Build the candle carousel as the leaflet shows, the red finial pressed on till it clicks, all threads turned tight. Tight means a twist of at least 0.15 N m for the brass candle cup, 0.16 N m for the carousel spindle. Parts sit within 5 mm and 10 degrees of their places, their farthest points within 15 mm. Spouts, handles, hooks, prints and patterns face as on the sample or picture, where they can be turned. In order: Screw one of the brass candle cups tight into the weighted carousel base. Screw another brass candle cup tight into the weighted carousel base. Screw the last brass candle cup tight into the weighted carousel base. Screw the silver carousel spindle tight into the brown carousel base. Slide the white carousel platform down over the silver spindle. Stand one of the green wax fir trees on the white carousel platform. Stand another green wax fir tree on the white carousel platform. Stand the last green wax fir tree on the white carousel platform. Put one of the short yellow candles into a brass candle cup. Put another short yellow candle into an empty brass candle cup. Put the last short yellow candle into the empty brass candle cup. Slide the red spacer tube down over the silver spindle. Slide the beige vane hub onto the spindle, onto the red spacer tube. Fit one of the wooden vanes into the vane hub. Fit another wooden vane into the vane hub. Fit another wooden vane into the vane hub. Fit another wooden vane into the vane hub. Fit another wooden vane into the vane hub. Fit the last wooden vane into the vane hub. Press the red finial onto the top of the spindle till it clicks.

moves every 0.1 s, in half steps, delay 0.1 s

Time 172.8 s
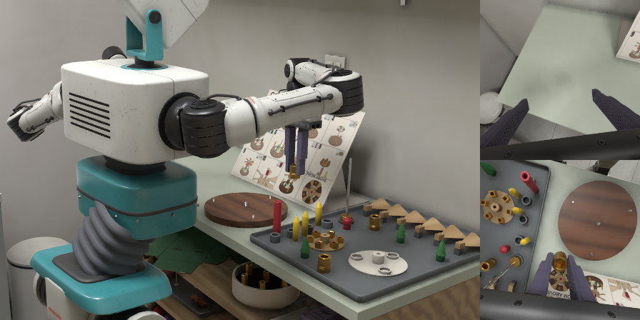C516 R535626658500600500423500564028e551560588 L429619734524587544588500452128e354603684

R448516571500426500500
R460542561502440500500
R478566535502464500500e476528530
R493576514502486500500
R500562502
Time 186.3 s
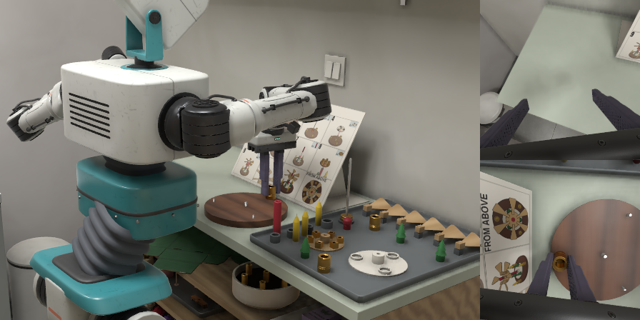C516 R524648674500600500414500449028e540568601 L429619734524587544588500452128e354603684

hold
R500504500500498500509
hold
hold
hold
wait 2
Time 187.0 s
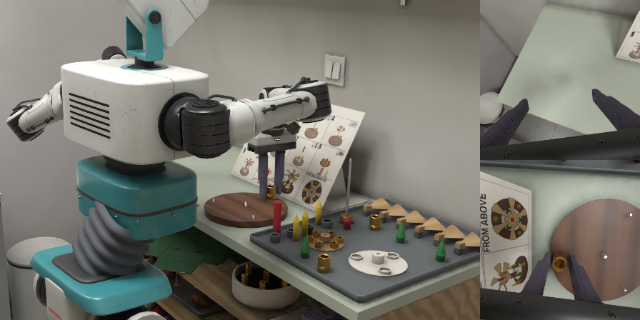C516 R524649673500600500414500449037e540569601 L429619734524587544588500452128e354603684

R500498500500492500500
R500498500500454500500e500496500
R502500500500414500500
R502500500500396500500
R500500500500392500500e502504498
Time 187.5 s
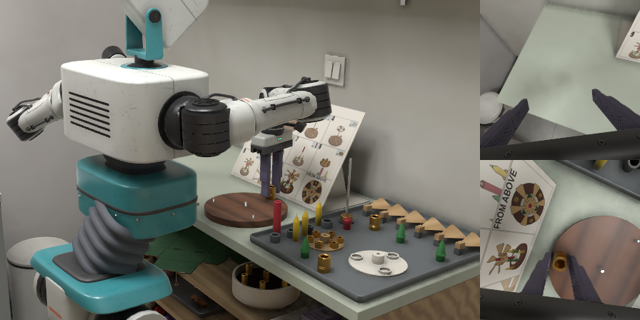C516 R524648673500600500453500412037e541569601 L429619734524587544588500452128e354603684

R498500500500390500500
R500500500500392500500
R500500500498392500500e498502500
R500500500500392500500
R500498500500392500500
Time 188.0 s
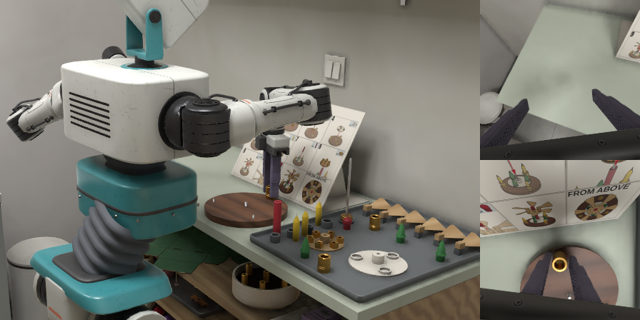C516 R524648673500600500544500410037e541570601 L429619734524587544588500452128e354603684

R500500500500392500500e498502504
R500500500500392500500
R500500500500392500500
R500500500500392498500e498500502
R500500500500392498500
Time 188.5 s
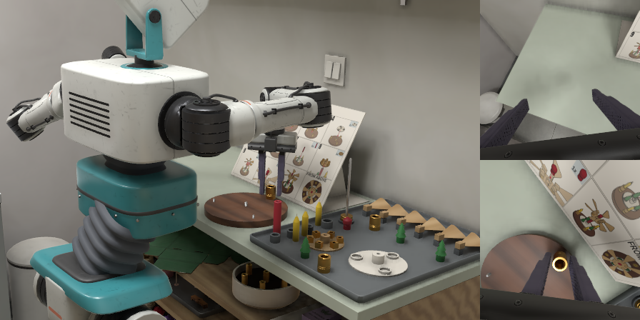C516 R524648673500600500600500492037e541571601 L429619734524587544588500452128e354603684

R500498500500392500500
R500500500500392500500e502504500
R500500500500392500500
R500500500500390500500e500500502
R500500500500392500500
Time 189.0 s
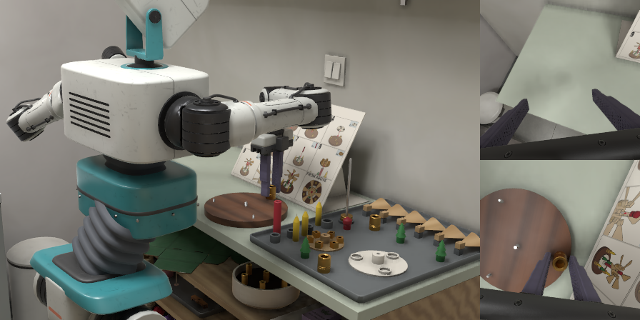C516 R524648673500600500549500587037e541572601 L429619734524587544588500452128e354603684

R500500500500392498500
R500500500500392498500e500500500
R500500500500392500500
R500500500500392500500
R500500500500392500500e500498502
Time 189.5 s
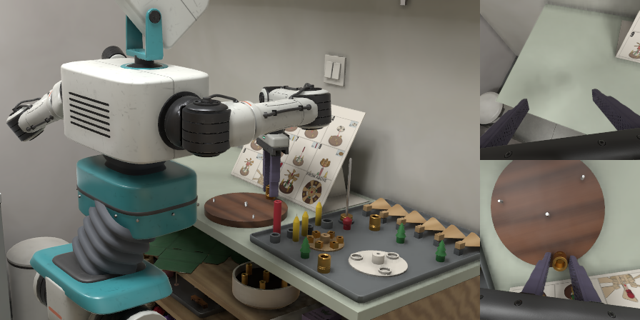C516 R524648673500600500450500586037e541573601 L429619734524587544588500452128e354603684

R500498500500392500500
R500498500500392500500
R500502500500392500500
R500500500500398500500e500496502
R500500500500438500500
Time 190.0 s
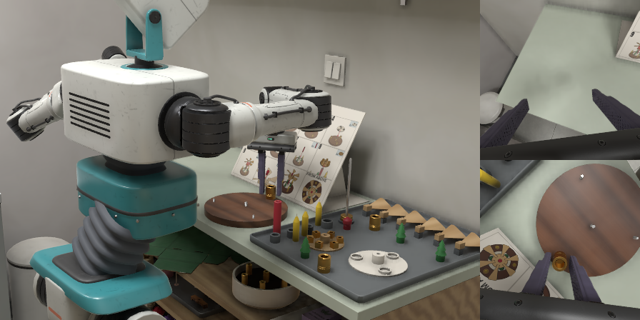C516 R524648673500600500401500511037e541573600 L429619734524587544588500452128e354603684

R500500500500480500500
R500500500
R500500500500500500497
hold
hold
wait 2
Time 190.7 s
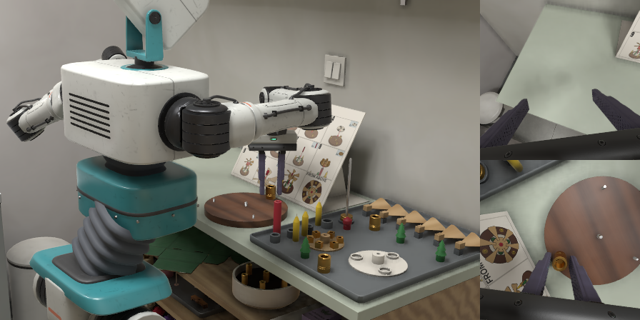C516 R524648673500600500400500493037e541572601 L429619734524587544588500452128e354603684

R500500500500500500497
hold
R500500500500500500497
hold
R500500500500500500497
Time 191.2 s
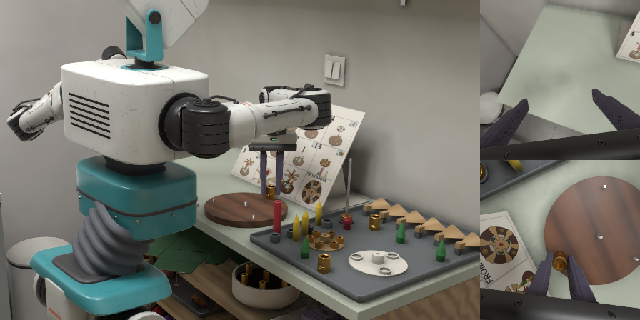C516 R524648673500600500400500493028e541572601 L429619734524587544588500452128e354603684

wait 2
R500500500500508500500
R500500500500546500500
R500500500500586500500
R500500500500604500500
R500500500500608500500e498494504
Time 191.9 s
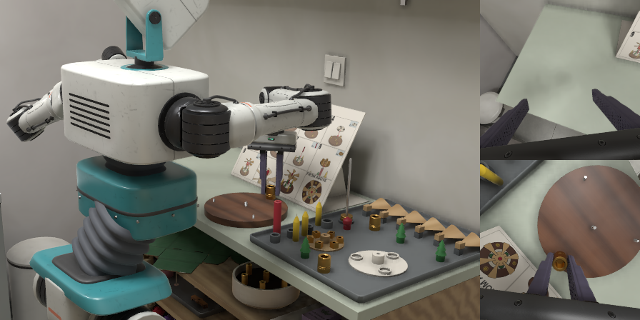C516 R524648673500600500404500527028e541573601 L429619734524587544588500452128e354603684

R500502500500610500500
R500502500500610500500
R500502500500608500500e500498500
R500502500500608500500
R500502500500608500500
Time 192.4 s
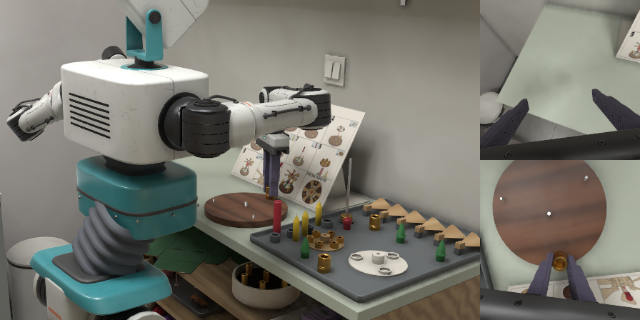C516 R524648673500600500485500599028e541572601 L429619734524587544588500452128e354603684

R500502500500608500500e500496500
R500502500500608500500
R500502500500608500500
R500502500502608500500e502498500
R500502500502610500500
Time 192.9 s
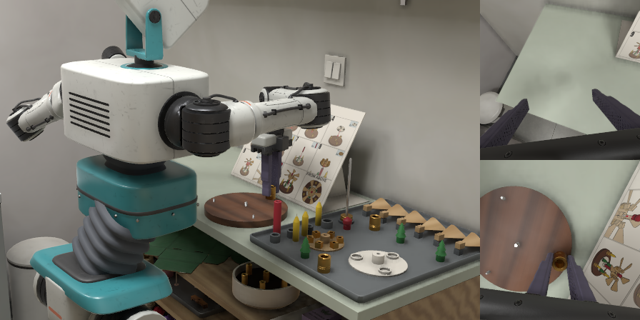C516 R524648673500600500570500571028e541572601 L428619734524587544588500452128e354603684

R500502500500610500500e500496502
R500502500500608500500
R500502500500608500500e500494500 Le500500502
R500502500500608500500
R500502500500608500500
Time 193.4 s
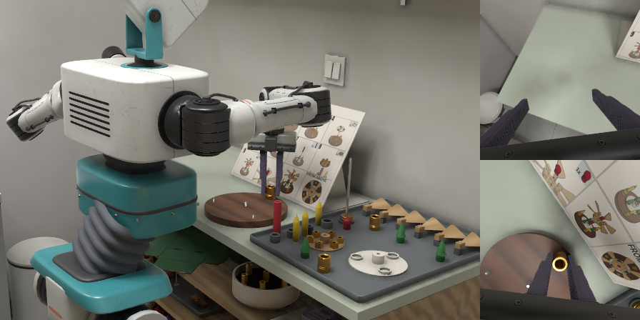C516 R524648673500600500597500475028e541571601 L429619734524587544588500452128e354603684

R500502500500608500500e500496498
R500502500500608500500
R500502500500608500500
R500504500500608500500e500496498
R500504500500608500500
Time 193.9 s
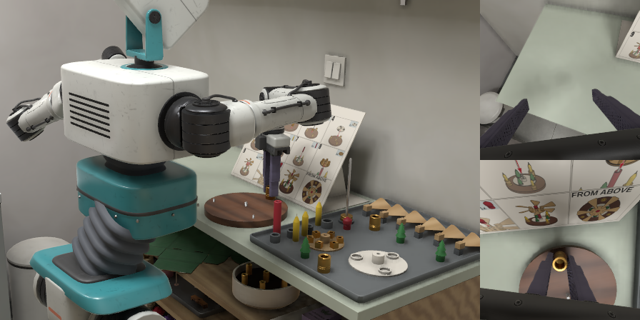C516 R524648673500600500528500404028e541570601 L429619734524587544588500452128e354603684

R500504500500608500500
R500504500500608500500e500492498
R500504500500610500500
R500504500500602500500
R500504500500562500500
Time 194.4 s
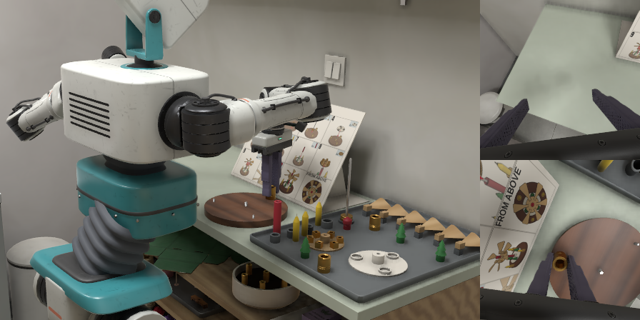C516 R524648673500600500431500428028e540568601 L428619734524587544588500452128e354603684

hold
R500504500500502500500
hold
R500504500500500500509
hold
hold
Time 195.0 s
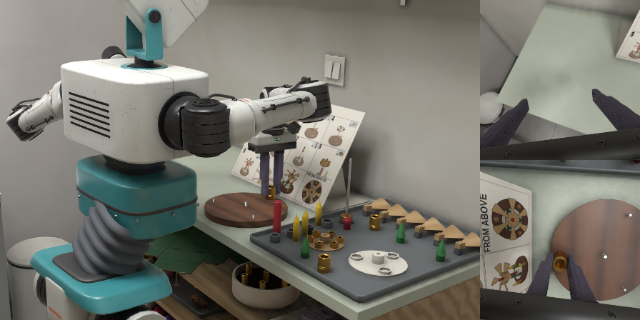C516 R524648673500600500414500450028e540569601 L428619734524587544588500452128e354603684

hold
hold
hold
R500498500500492500500
R500498500500454500500e500498500
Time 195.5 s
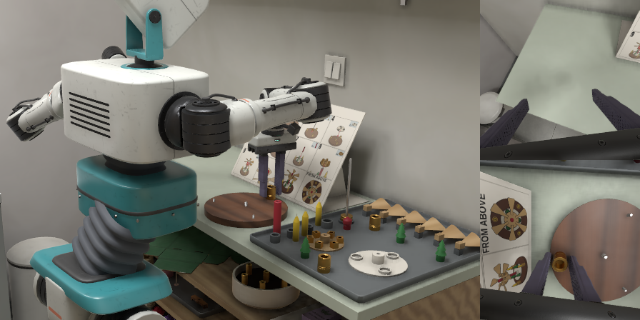C516 R524649673500600500414500449037e540569601 L429619734524587544588500452128e354603684

R500500500500412500500
R500500500500394500500
R500500500500392500500e500502500
R500500500500392500500
R500498500500392500500
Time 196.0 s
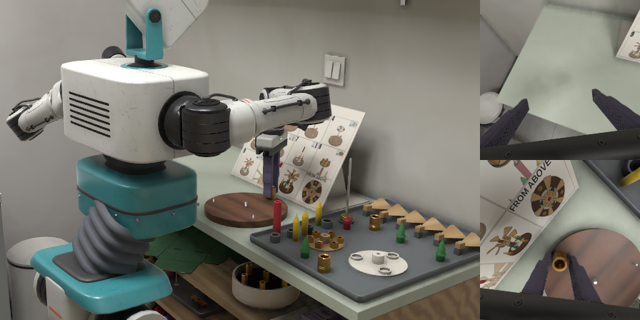C516 R524649673500600500473500404037e541569601 L429619734524587544588500452128e354603684

R502500500500392500500e500498500
R500500500500392500500
R500500502500392500500
R500500500500392500500
R500500500500392500500e500502500
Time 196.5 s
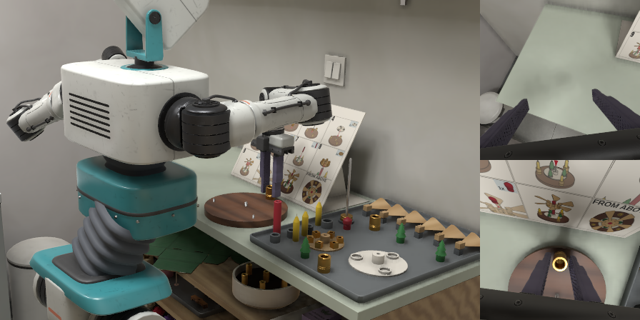C516 R524648674500600500576500435037e541571601 L429619734524587544588500452128e354603684

R500500500500392498500
R500500500500392498500
R500500500498392500500e498500500
R500500500498392500500
R500500500500392500500
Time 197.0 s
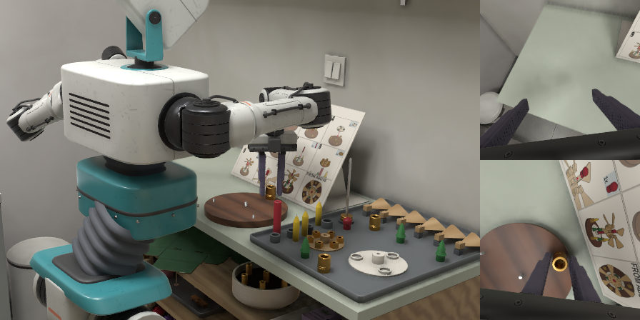C516 R524648673500600500595500533037e541571601 L429619734524587544588500452128e354603684

R500500500500392500500
R500500500500392500500e502498500
R500500500500392500500
R500498500500392500500
R500500500500392500500e500498502
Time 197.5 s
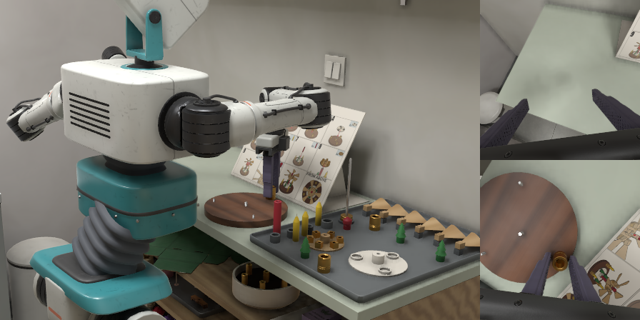C516 R524648673500600500520500598037e541573601 L429619734524587544588500452128e354603684

R500500500500392500500
R500500500500392500500
R500500500500392500500
R500500500500392500500e500496502
R500500500500392500500
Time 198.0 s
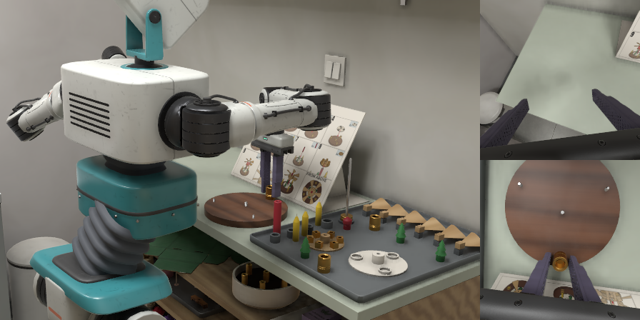C516 R524648673500600500426500567037e541573601 L429619734524587544588500452128e354603684

R500498502500392500500
R500500500500400500500
R500500500500438500500
hold
R500500500500498500500
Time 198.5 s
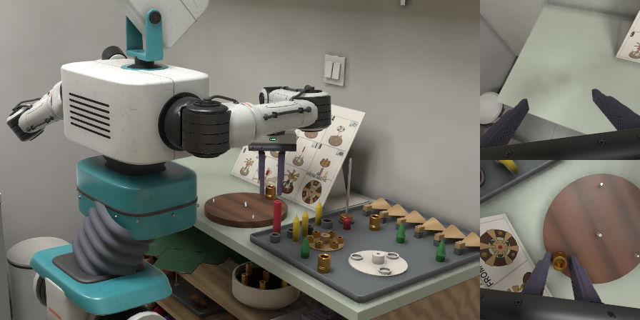C516 R524648673500600500400500494037e541574601 L429619734524587544588500452128e354603684

R500500500500500500497
hold
hold
R500500500500500500497
hold
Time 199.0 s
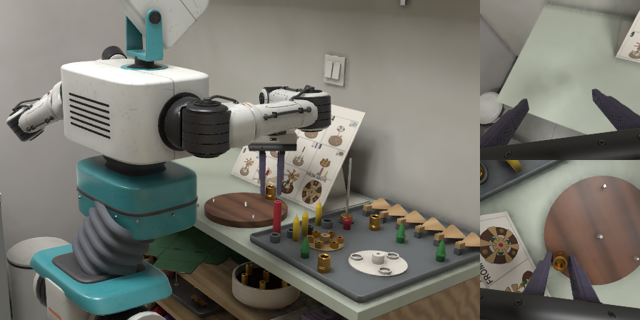C516 R524648673500600500400500494031e541574601 L429619734524587544588500452128e354603684

R500500500500500500497
hold
R500500500500500500497
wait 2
R500500500500508500500
R500500500500544500500e500492500
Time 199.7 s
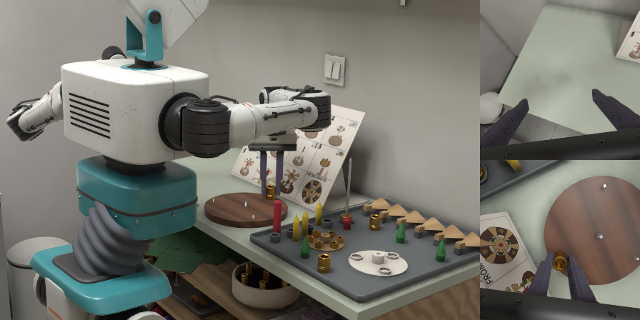C516 R524648673500600500400500494028e541574601 L429619734524587544588500452128e354603684

R500502500500584500500
R500502500500600500500
R500502500500602500500e500496500
R500502500500604500500
R500502500500604500500
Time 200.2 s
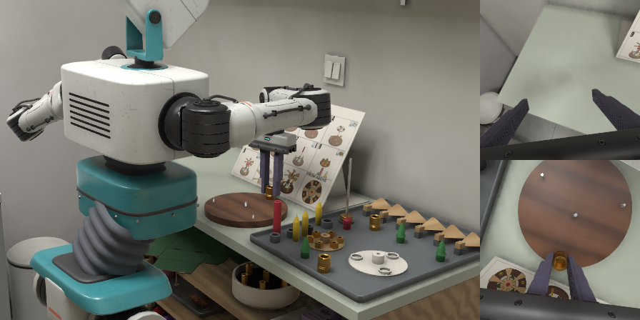C516 R524648673500600500435500576028e541572601 L428619734524587544588500452128e354603684

R500502500500604500500
R500502500500604500500e502494500
R500502500500604500500
R500502500500604500500
R500502500500602500500
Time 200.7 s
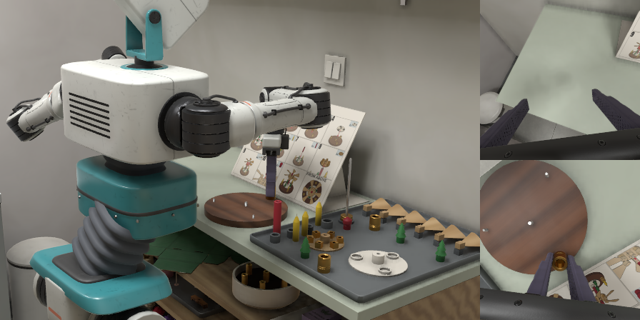C516 R524648673500600500529500596028e541572601 L429619734524587544588500452128e354603684

R500502500500602500500e502496500
R500502500500604500500
R500502500500604500500
R500502500500604500500e502498500
R500502500500604500500
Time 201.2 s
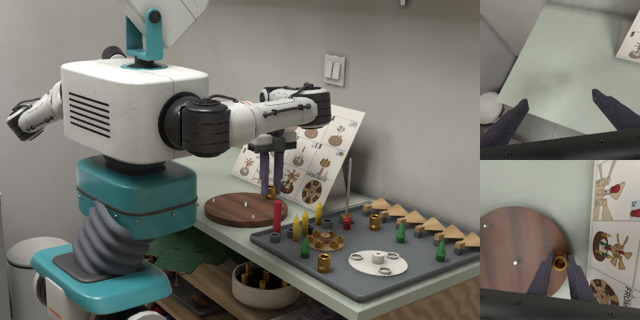C516 R524648673500600500596500529028e541572601 L429619734524587544588500452128e354603684

R500502500500602500500e502496500
R500504500500602500500
R500504500500604500500
R500504500500604500500e498494500 Le500500502
R500504500500604500500
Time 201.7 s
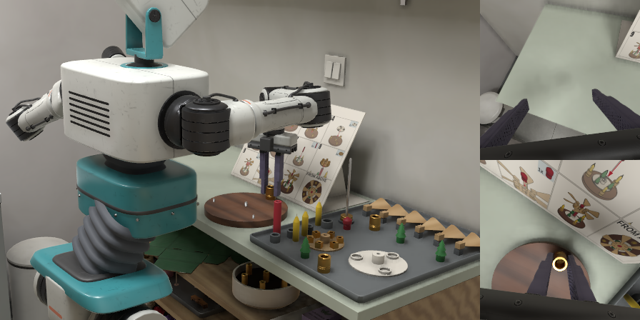C516 R524648673500600500576500436028e541571601 L429619734524587544588500452128e354603684

R500504500500604500500
R500504500500604500500e500496498
R500504500500602500500
R500504500500602500500
R500504500500604500500e498496502
